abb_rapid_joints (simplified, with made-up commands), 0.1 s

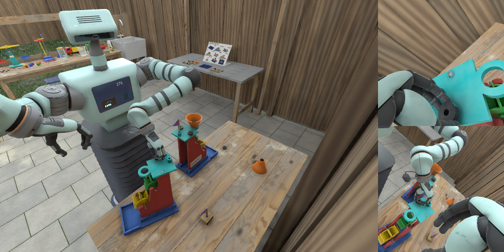R joints 80 76 -42 86 -94 121 96, 437 -281 561, -9 -3 -100, 9 100 -3, 34, tips 13 16 104, 20 63 105, 6 62 105. L joints 95 28 -90 116 87 -107 153, 401 -23 308, 0 -2 -100, -99 -11 0, 24, tips 13 -19 105, 20 -56 105, 5 -56 105. Torso joints 315. Base. Camera 886 -314 867, -57 58 -59, 73 69 -3
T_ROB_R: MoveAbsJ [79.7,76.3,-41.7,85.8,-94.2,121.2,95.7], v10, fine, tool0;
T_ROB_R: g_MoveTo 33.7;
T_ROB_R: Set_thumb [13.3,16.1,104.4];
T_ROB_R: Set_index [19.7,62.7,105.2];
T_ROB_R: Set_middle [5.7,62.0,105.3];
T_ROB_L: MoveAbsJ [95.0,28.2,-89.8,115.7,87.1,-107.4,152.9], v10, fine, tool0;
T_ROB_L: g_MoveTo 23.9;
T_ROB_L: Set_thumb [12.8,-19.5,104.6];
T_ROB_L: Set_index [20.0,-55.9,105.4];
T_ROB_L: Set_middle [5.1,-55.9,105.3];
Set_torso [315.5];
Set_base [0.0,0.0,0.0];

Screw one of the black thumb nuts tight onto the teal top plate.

T_ROB_R: MoveAbsJ [79.7,76.2,-41.7,85.9,-94.2,121.2,95.9], v20, fine, tool0;
T_ROB_R: g_MoveTo 33.8;
T_ROB_R: Set_thumb [13.2,16.2,104.4];
T_ROB_R: Set_middle [5.7,62.1,105.3];
T_ROB_L: MoveAbsJ [90.4,32.7,-87.0,118.9,77.7,-99.4,135.2], v200, fine, tool0;
T_ROB_L: g_MoveTo 7.7;
T_ROB_L: Set_thumb [13.7,-32.5,101.2];
T_ROB_L: Set_index [19.2,-50.5,103.7];
T_ROB_L: Set_middle [5.2,-50.9,103.1];
Set_base [0.0,-0.1,0.0];
